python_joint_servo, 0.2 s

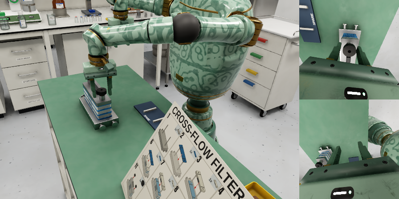R joints 102 50 -82 126 -120 121 124, 367 -190 217, 0 0 -100, -100 -4 0, 53. L joints 106 10 -112 63 137 -94 157, 571 82 137, -1 2 -100, 99 -17 -1, 47. Torso joints 372. Base. Camera 818 851 591, -44 -74 -52, -87 49 3
right.servo_j([1.781, 0.867, -1.439, 2.196, -2.097, 2.107, 2.159])
right.gripper.move(0.053)
left.servo_j([1.856, 0.180, -1.963, 1.094, 2.392, -1.633, 2.734])
left.gripper.move(0.047)
torso.move(0.372)
base.move(0.000, 0.000, 0.000)

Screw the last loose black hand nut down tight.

right.servo_j([1.781, 0.868, -1.439, 2.197, -2.097, 2.108, 2.160])
left.servo_j([1.856, 0.178, -1.962, 1.091, 2.394, -1.635, 2.735])
left.gripper.move(0.024)
